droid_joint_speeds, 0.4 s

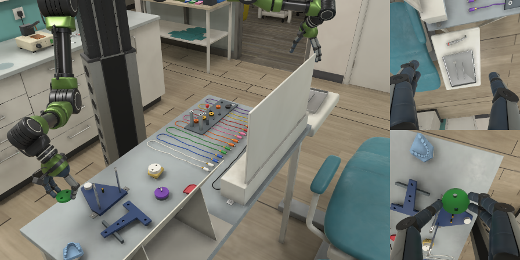R joints 32 21 88 38 -93 116, 568 -448 137, 0 0 -100, -78 -63 0, 47, tips 0 -32 145, 12 32 147, -12 32 146. L joints 50 81 2 -29 -112 -48, 472 757 295, -1 0 -100, -99 -10 1, 126, tips 0 75 145, 12 -74 147, -12 -74 147. Torso joints 726. Base. Camera 1492 -518 909, -71 44 -55, 55 83 -3

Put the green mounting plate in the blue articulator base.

[-0.24, -0.42, 0.71, -0.19, 0.06, 0.57, 0.75, 0.000, 0.000, 0.000, 0.000, 0.000, 0.000, 0.000, 0.000, 0.000, 0.00, 0.00, -0.01, 0.00, 0.00, 0.00, 0.00, 0.000, 0.000, 0.000, 0.000, 0.000, 0.000, 0.000, 0.000, 0.000, 0.000, 0.000, 0.000, 0.000]
